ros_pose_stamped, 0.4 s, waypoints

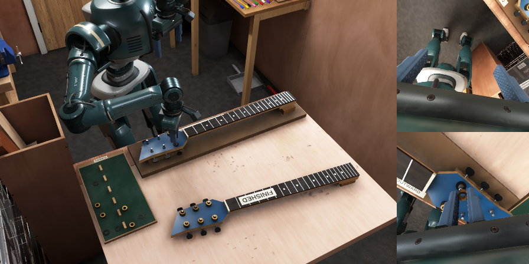R 455 -263 1058, 0 0 -100, 36 -93 0, 15. L 284 -52 1245, 0 0 -100, 0 -100 0, 110. Base. Camera 1033 -986 2036, -38 58 -72, 83 56 0
right_pose: {position: {x: 0.4548, y: -0.2630, z: 1.0576}, orientation: {x: 0.983, y: 0.181, z: 0.002, w: 0.001}}
right_gripper: {position: 0.0150}
left_pose: {position: {x: 0.2843, y: -0.0516, z: 1.2446}, orientation: {x: 1.000, y: 0.001, z: 0.000, w: 0.000}}
left_gripper: {position: 0.1100}
base: {forward: 0.0000, left: 0.0000, turn_left: 0.000}

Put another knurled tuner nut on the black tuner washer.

right_pose: {position: {x: 0.4556, y: -0.2585, z: 1.0538}, orientation: {x: 0.984, y: 0.179, z: 0.003, w: 0.000}}
right_gripper: {position: 0.0088}
left_pose: {position: {x: 0.2843, y: -0.0517, z: 1.2446}, orientation: {x: 1.000, y: 0.001, z: 0.000, w: 0.000}}
base: {forward: 0.0002, left: 0.0001, turn_left: 0.000}
